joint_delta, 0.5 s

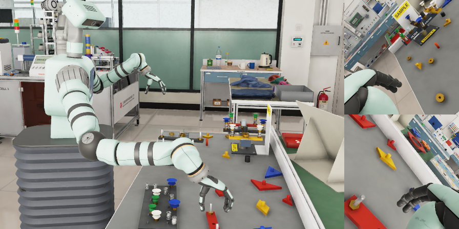R joints 19 55 11 65 79 -71 1, 491 -603 863, 0 0 -100, 100 -9 0, 56, tips 12 4 105, 20 73 105, 5 74 105. L joints 5 64 25 123 102 -105 45, 400 411 1039, 0 0 -100, -98 17 0, 81, tips 13 10 103, 18 -89 104, 3 -90 105. Torso joints 273. Base. Camera 231 -1566 1382, 13 96 -23, 99 -13 1

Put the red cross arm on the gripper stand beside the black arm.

R511467490440479555435484t500508500i500491500m500491500 B500500500
